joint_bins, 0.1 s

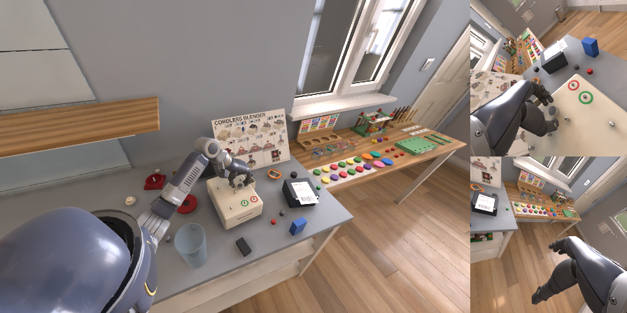R joints 86 83 -49 110 84 -96 19, 400 -377 342, 0 0 -100, 100 0 0, 96, tips 15 -12 123, 21 106 124, 4 106 125, -13 107 122, -28 104 102. L joints 51 45 -49 87 58 -84 -34, 534 248 116, 0 0 -100, -73 69 0, 36, tips 15 -21 124, 24 -71 125, 6 -72 125, -10 -40 66, -21 -39 59. Torso joints 605. Base. Head 28 39. Camera 108 40 656, 68 37 -64, 48 -88 0

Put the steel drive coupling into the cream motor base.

128 128 128 128 128 128 128 255 128 128 128 128 128 128 128 128 128 128 128 128 128 128 128 128 127 128 128 128 129 127 73 128 128 128 128 128 128 128 128 128 128 127 128 128 127 128 128 128 128 128 128 128
